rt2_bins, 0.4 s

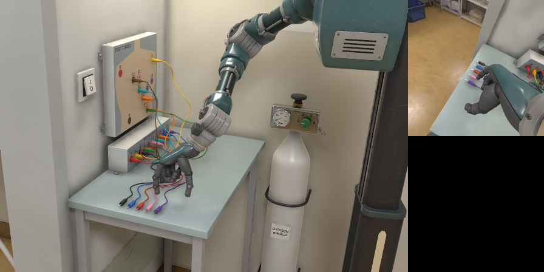R 430 -34 63, -5 35 -94, 99 -13 -10, 48, tips 15 4 124, 15 90 125, 7 43 74, -10 40 66, -22 39 60. Base. Camera 222 1074 656, 11 -93 -36, -99 -13 4

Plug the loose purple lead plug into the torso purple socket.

0 131 127 105 129 126 126 128 128 128 128 128 128 128 128 128 128 128 128 128 128 128 128 128 128 128
